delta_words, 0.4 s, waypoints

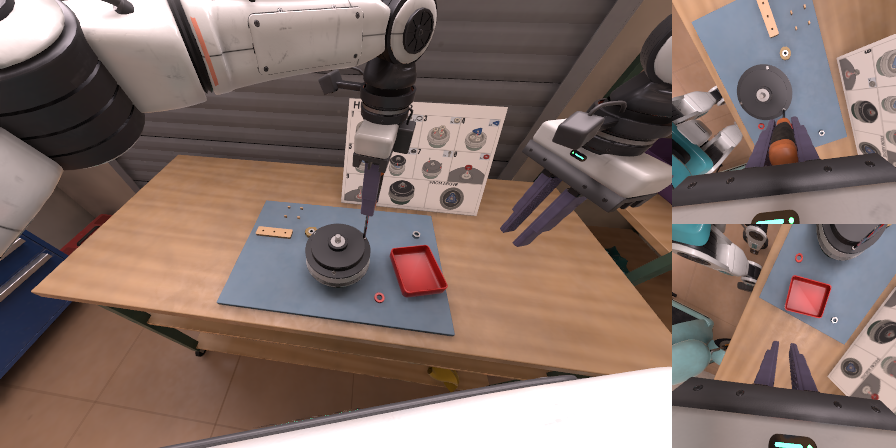R 311 299 241, 0 100 0, -22 0 98, 20. L 67 301 317, 0 100 0, 34 0 94, 29. Base. Head -8 49. Camera 509, 0 75 66, 100 0 0

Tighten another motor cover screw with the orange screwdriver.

R up 1 L down 2 near 1 cw 19 close 29 B500500500
